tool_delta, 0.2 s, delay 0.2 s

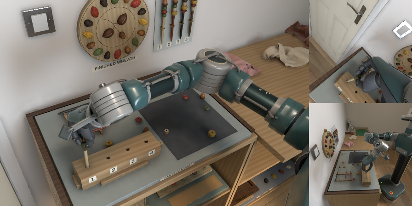R -152 610 513, 0 100 0, -72 0 69, 10, tips 15 34 124, 24 59 125, 6 59 125, -10 43 56, -22 42 51. Base. Camera 785, 3 67 74, 100 -5 0

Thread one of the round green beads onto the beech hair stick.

R501500516500500500499t500499500i501500500m500501500r500500500l501499501 B500500500
